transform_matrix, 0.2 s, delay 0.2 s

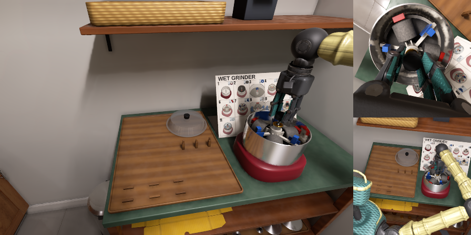R 705 -288 229, 0 -1 -100, 81 59 0, 37. Base. Head 8 34. Camera 138 12 566, 82 11 -56, 14 -99 0
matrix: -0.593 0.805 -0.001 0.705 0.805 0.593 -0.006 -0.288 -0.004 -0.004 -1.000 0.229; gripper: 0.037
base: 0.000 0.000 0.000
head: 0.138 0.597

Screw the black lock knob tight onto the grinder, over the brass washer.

matrix: -0.614 0.789 -0.001 0.705 0.789 0.614 -0.005 -0.289 -0.003 -0.004 -1.000 0.212; gripper: 0.027
head: 0.136 0.597
